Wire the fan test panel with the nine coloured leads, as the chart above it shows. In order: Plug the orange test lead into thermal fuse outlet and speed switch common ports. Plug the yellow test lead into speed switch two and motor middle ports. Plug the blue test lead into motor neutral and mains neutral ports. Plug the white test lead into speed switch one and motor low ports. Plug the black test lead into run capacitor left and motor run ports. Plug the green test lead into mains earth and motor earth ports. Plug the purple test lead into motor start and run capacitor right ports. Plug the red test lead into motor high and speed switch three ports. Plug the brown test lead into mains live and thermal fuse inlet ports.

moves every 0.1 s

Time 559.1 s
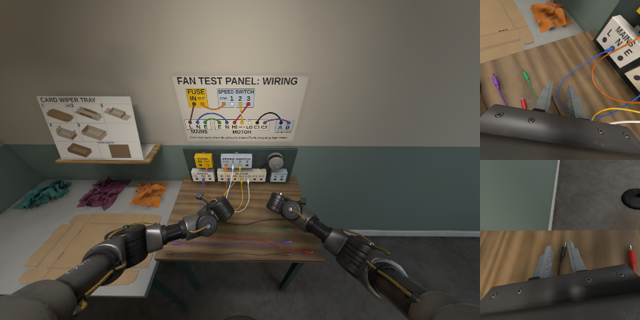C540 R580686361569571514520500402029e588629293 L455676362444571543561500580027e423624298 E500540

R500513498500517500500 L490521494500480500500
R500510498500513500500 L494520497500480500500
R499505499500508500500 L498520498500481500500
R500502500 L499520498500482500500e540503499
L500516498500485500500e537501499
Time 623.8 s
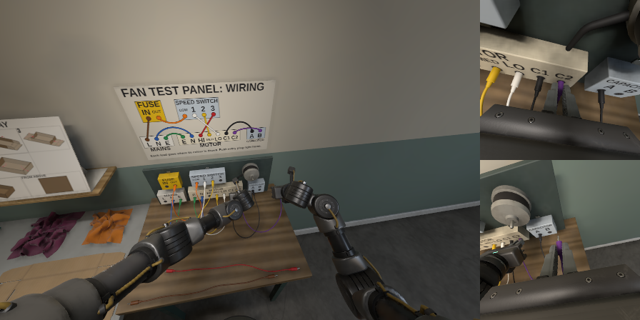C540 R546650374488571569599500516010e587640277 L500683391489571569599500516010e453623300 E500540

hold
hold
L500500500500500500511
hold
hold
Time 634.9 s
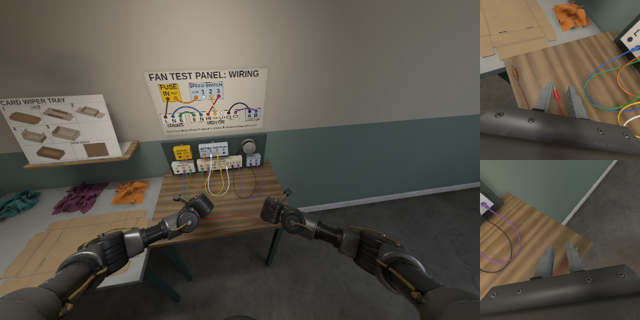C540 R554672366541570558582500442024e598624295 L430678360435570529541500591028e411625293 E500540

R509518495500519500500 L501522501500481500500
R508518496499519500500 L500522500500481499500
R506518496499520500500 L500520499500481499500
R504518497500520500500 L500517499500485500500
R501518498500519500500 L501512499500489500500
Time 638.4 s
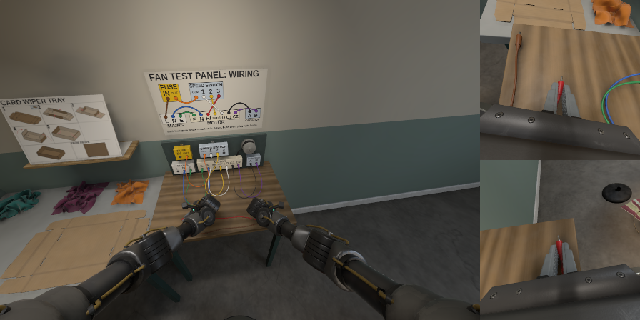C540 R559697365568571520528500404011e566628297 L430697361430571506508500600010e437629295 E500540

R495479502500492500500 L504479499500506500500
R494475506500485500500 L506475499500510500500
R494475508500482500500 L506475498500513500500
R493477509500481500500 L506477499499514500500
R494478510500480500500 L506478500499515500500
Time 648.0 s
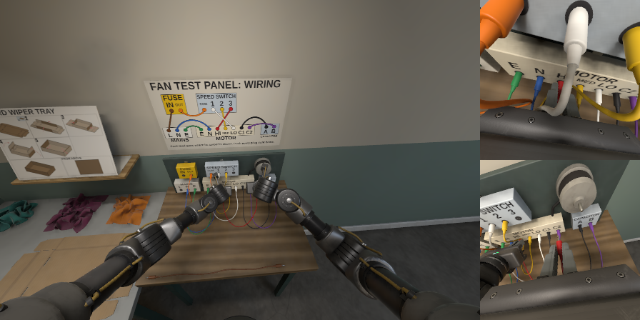C540 R521650379494571570600500509011e583630294 L477683400495570571600499508010e436626298 E500540

hold
hold
L500500500
hold
hold
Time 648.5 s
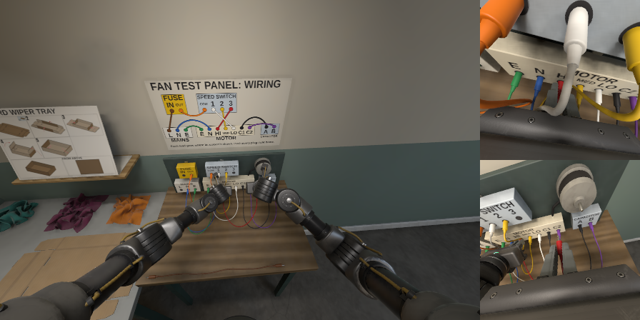C540 R521650379494571570600500509011e583630294 L477683400495570571600499509010e437626299 E500540

hold
L500500499500500500511
hold
hold
L500499500
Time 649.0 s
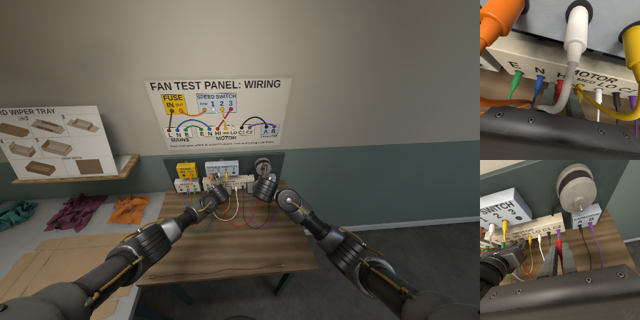C540 R521650379494571570600500509011e583630294 L477683400494570571600499509021e436626299 E500540

hold
L500497497
L500491490499500501500
L500480482
L501469474
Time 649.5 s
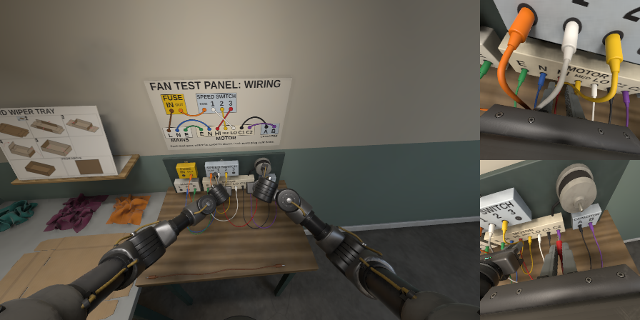C540 R521650379494571570600500509011e583630294 L477677394494571570600500509021e432627296 E500540

L502461469
L502456467
R492500500 L494457466500498500500
R479500501 L483461467500495500500
R464501503 L468470471499492500500
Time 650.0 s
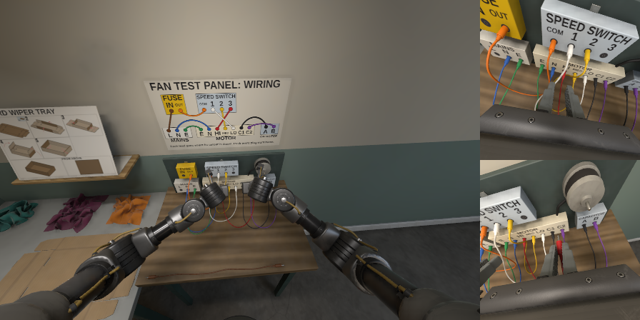C540 R517650379494571570600500509011e580629296 L474656378492570571599500511021e418629292 E500540

R452502505500500499500 L454482476499490500500
R450503511 L445492481499488500500
R458504520 L442498484500487501500
R473506528 L450500487500489501500
R488507534 L461500490499491501500
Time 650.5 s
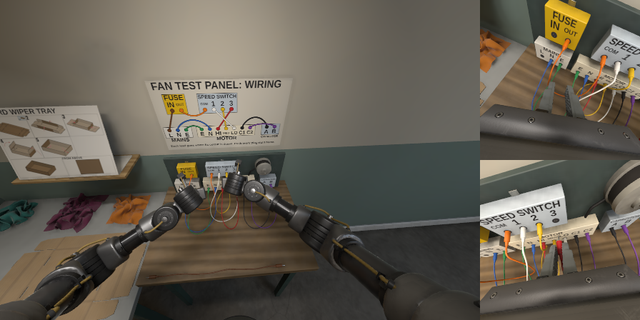C540 R495653389495571570600499508011e564619307 L447652367477571567595500532021e401628283 E500540

R498506527 L478500494499494500500
R501502515
L499500499
hold
R500500500
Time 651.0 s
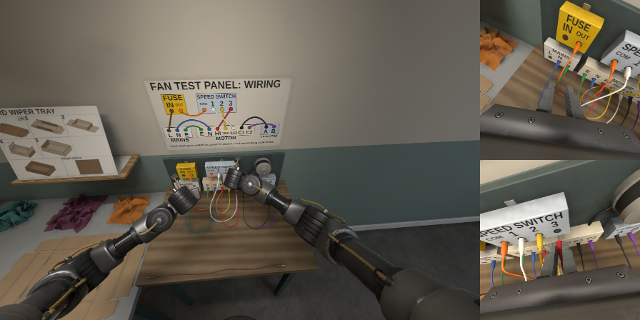C540 R494654395494571570600499509011e559615309 L442651366475571565593500536021e398628281 E500540

hold
R500500500
R500500502
R501501505
R500501506 L500500500
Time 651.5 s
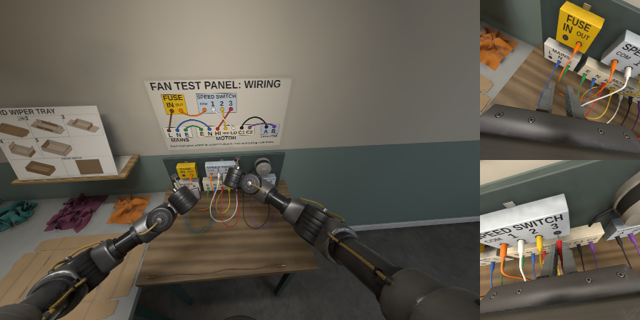C540 R495654397494571570600499509011e559614310 L442651366475571565593501536021e398628281 E500540

R499500506
R499500506
R500500507e495499500
R500500506
hold
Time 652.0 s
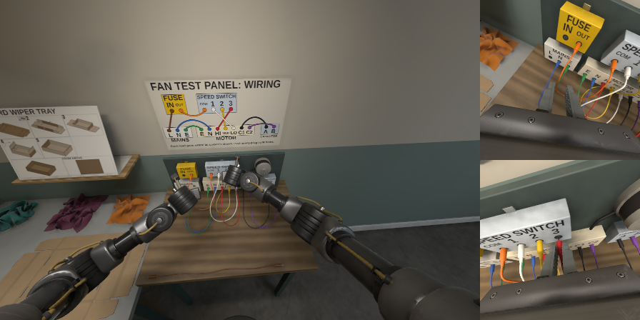C540 R494654399494571570600499509011e556613311 L442651366475571565593500536021e398628282 E500540

hold
R500500503
R500500506
R500500509
R499500512
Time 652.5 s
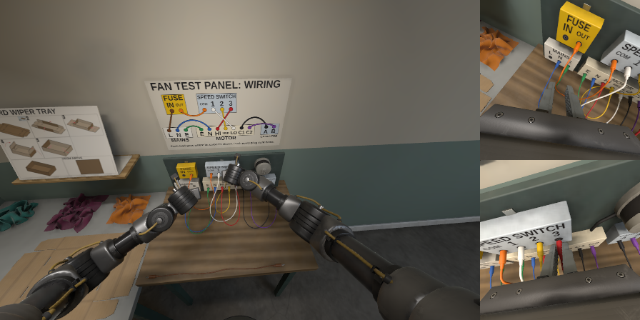C540 R494654401494571570600499509011e555612311 L442651366475571565593500536021e398628282 E500540

R499501515
hold
hold
R500500506
R500500503
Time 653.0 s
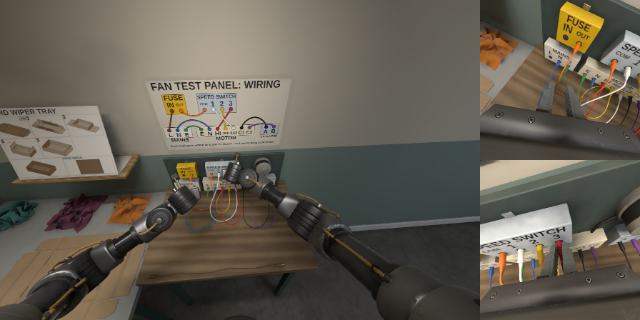C540 R494654402494572569600499509011e554611312 L442651366475571565593500536021e398628282 E500540

R500500500
R500500499
R500500498
hold
hold
R500500498500500500510
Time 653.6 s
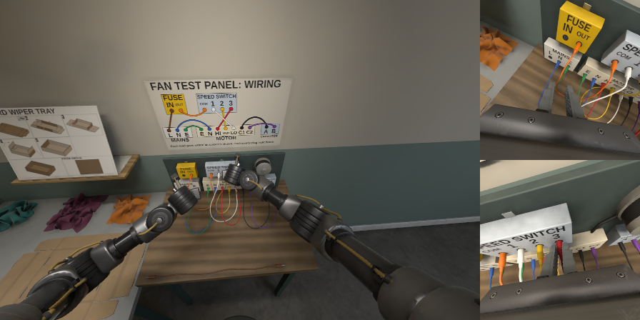C540 R494654401494571571600500509011e556612311 L442652366475571565593500536021e398628281 E500540

hold
hold
hold
R500499499
R500493493
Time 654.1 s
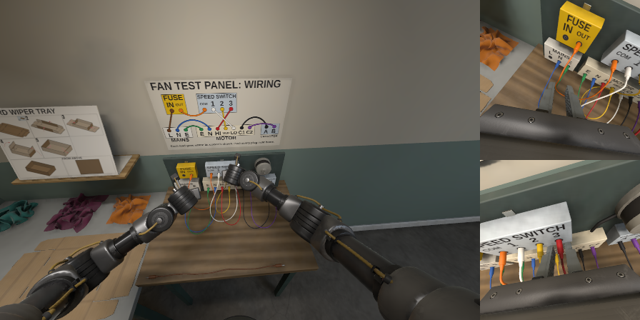C540 R494654400494571571600499509021e556612311 L442651366475571565593500536021e398628281 E500540

R501486484
R503484468
R505487455
R505491454
R504494461
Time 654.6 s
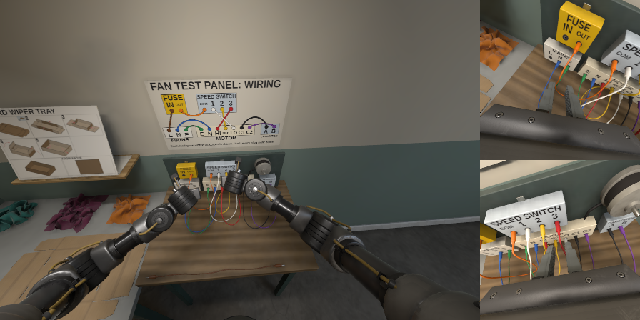C540 R496647383494570571600500509021e565620306 L442651366475571565593500536021e398628281 E500540

R501498478
R500501493
hold
hold
B499500500
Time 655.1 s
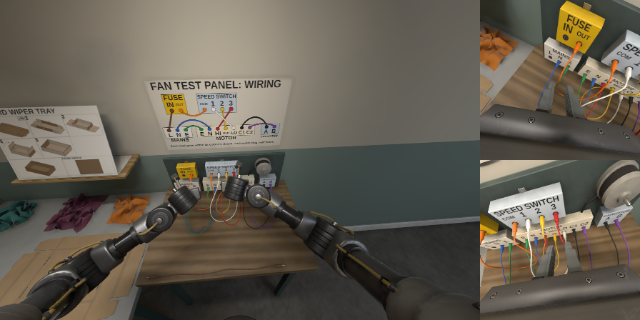C540 R496646377494571571600500509021e567622303 L442652366475571565593500536021e398628281 E500540

B493500502
B480500504
B466500507
B454500509
B446499512
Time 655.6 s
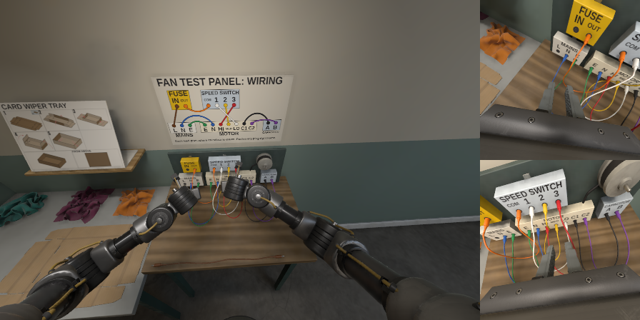C540 R496647377494571570600500509021e567622302 L442652365475572565593501536021e398628279 E500540

B440499513
B439499512
B441500511
B448500511
B456500510
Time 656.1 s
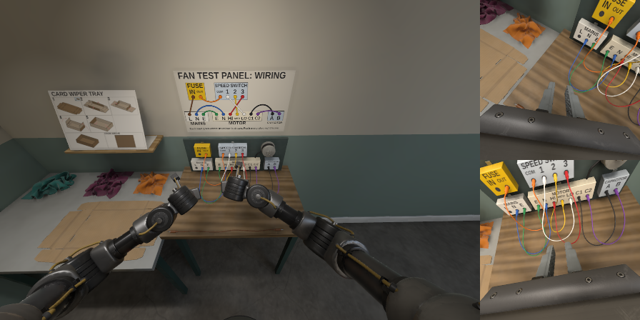C540 R496646378494570571600499509021e567622304 L442651366475571566593500536021e398628282 E500540

B467500508
B481500504
hold
hold
hold
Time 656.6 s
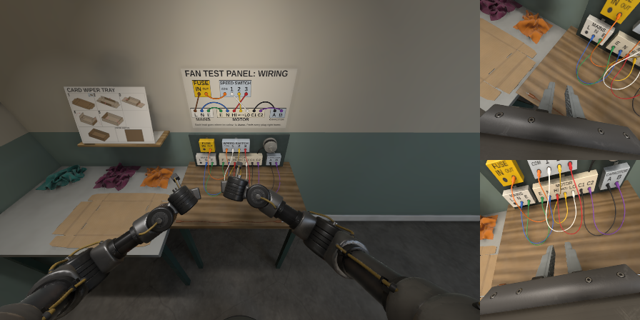C540 R496646378494571571600499509021e567622304 L442651366475571565593500536021e398628281 E500540

hold
hold
hold
hold
hold
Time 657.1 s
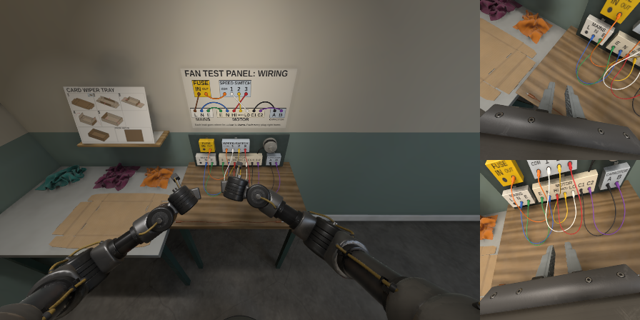C540 R496646378494570571600499509021e567622304 L442651366475571565593500536021e398628282 E500540

R509505499500504500500 L494509499500495500500
R518509494500509500503 L487517495500489500503
R528514489500514500500 L481523492500484500500
R534518487500518500500 L478527491500481500505
R538520488500520500500 L478529491500481500500
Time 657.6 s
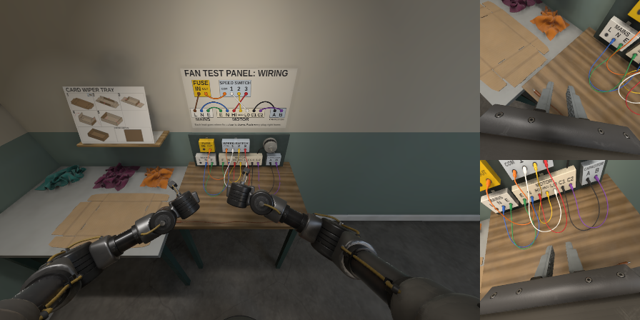C540 R507652374507571570599500490024e573623304 L435661363461571559584500555026e395624284 E500540

R539521489500520500500 L478529492500480500500
R539520488500520500500 L481527493500480500500
R538520486499520500500 L485525493500481500500
R538520486499520500503 L488523494500481500500
R538520487500520500500 L490521495500480500500
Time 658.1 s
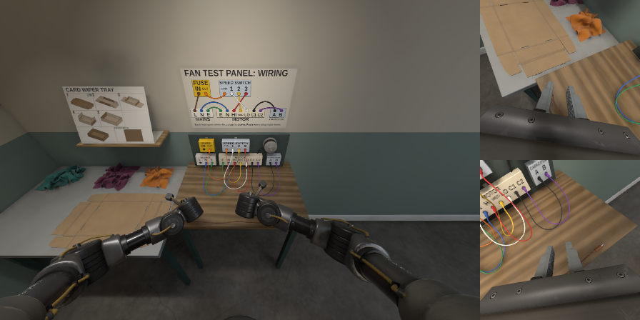C540 R526662368530571564591500457024e581624301 L426674360445571543562500579026e399625286 E500540

R537520487500519500500 L494519496500480500500
R536521487500519500504 L496517497500480500500
R533520489500520500500 L498516498500481500500
R529520490499520500500 L499515498500481500500
R522520491499520500500 L500515499500481500500
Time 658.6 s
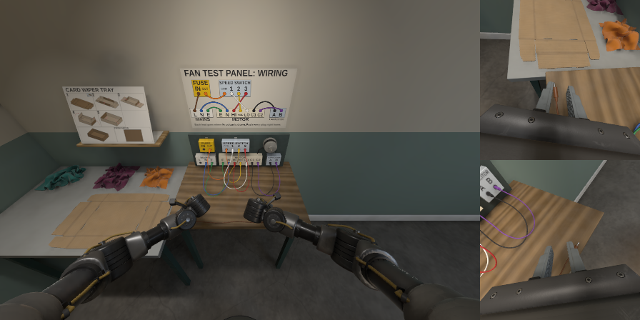C540 R545673362550571549569501428028e585626297 L423684358433571520529500596026e413628290 E500540

R516521493500520499500 L500515499500481500500
R510521495500519499500 L500513499500483500500
R506520497500519500500 L500510499500487500500
R503520498500520500500 L501505500500493500500
R500519498500519500500
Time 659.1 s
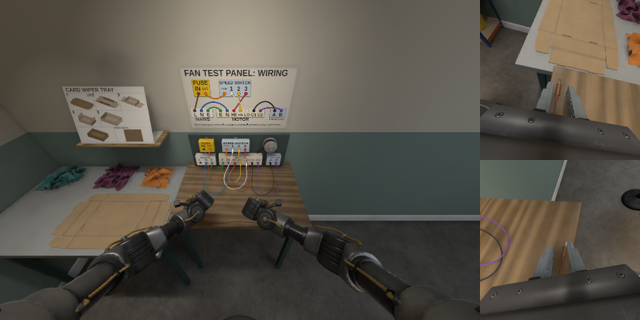C540 R552684359565571527539500408028e573629297 L423691357430571499499500600026e426629294 E500540

R499516498500516500500
R499511499500511500500 L499500499500500500500
R500506500500506500500
hold
hold
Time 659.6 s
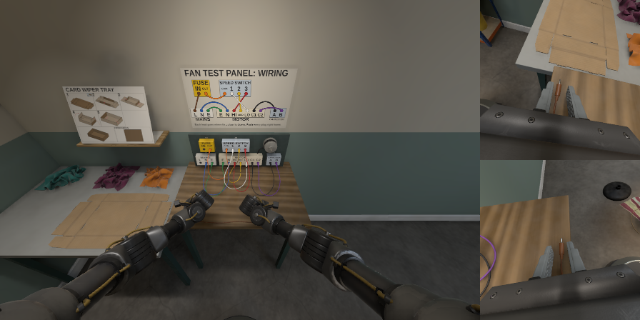C540 R552691359570571512517500402028e563628297 L423691357430571499499500600026e426629294 E500540

hold
R503506501501499500494 L499506500500501500492
R505513502 L497513500
R504515502 L498515500
R501512501 L500512500
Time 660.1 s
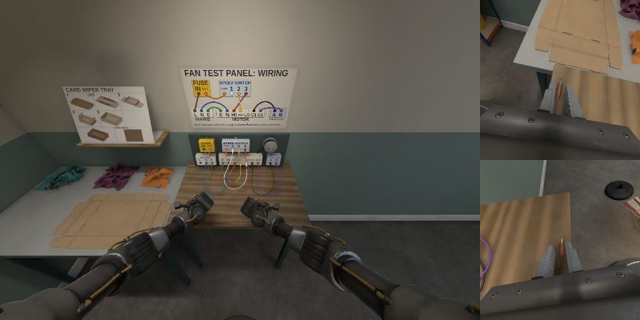C540 R553694359570571513518500402022e562628297 L422694357429571499499500600018e428629294 E500540

R500509500 L501509500
R500506500 L500506500
hold
R500501500
hold
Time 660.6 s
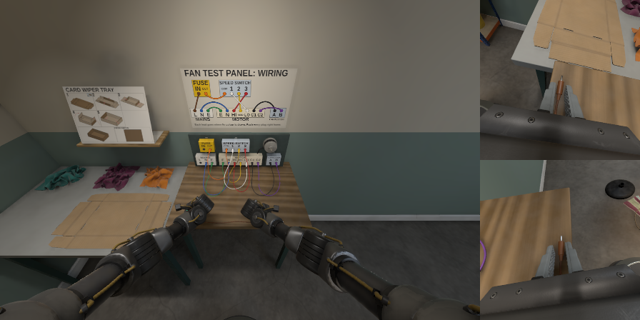C540 R553698359569571513518500402022e560628297 L422698357429571499499500600018e430630294 E500540

R500500500500500500478 L500500500500500500482
hold
hold
hold
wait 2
R499493499 L501494499
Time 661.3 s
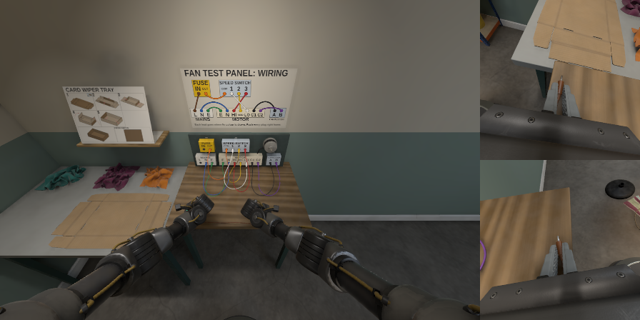C540 R553698359569571513518500402011e560628297 L422698357429571499499500600010e430630294 E500540

R497486498500499500500 L503486498500502500500
R496481499500495500500 L504481500500508500500
R495479501500491500500 L504479501500514500500
R496480502500488500500 L504480501500518500500
R496482503499487499500 L504482502500519500500
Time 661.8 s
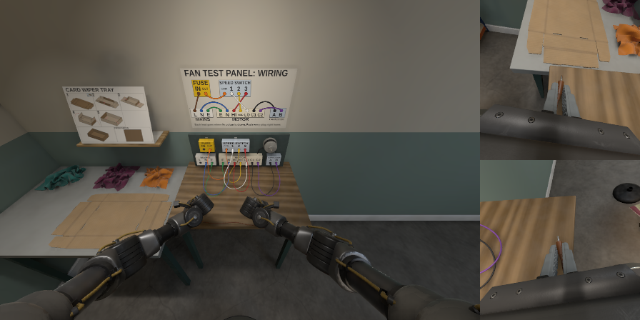C540 R551689360567571522530501405010e569629297 L425689358431571513518500598010e418629291 E500540

R496483503499487499500 L505483503500519500500
R496482503500486500500 L506483504500519500500
R497481503500485500500 L507481504500520500500
R497479503500484500500 L509479504500519500500
R496478503500484500500 L510478503500519500500
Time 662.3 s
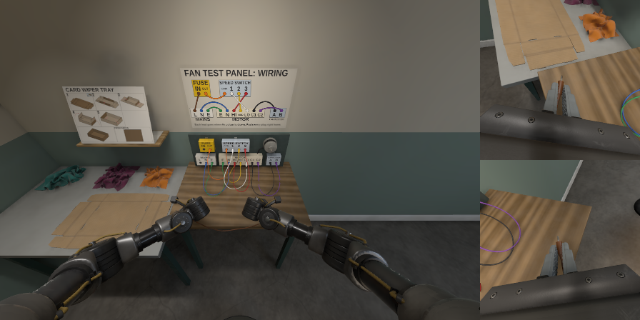C540 R549678361559571539555500416010e580627297 L428679360440571537552500586010e405626288 E500540

R496477503500483500500e523493503 L511477503500519500500
R496476503500482500500 L512476503500519500500e482490499
R496475503500482500500 L514476504500519500500e485491499
R494476502500482500500 L517476504500520500500e488495497
R492478502500483500500 L520478504500520500500e492500495
